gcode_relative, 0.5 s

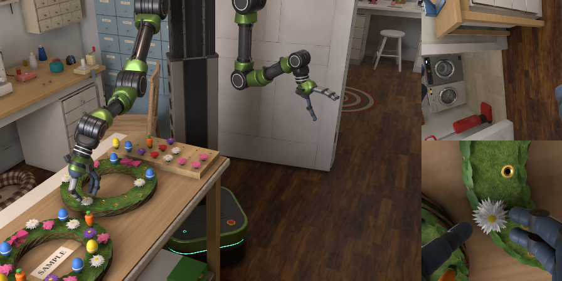R 675 -581 950, 0 0 -100, -64 77 0, 36, tips 0 -28 145, 12 26 147, -12 25 147. L 459 437 1048, 71 41 -56, -49 -28 -83, 126, tips 0 75 145, 12 -74 147, -12 -74 147. Base. Camera 1951 -511 1795, -85 25 -47, 28 96 0

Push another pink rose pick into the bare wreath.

T1 G91 G1 X-32.5 Y82.0 Z22.4 A0.0 B0.5 C-2.0 S51.8
T1 M100 (thumb) 0.0 -5.8 0.0
T1 M100 (index) 0.0 5.7 0.0
T1 M100 (middle) 0.0 6.7 0.0
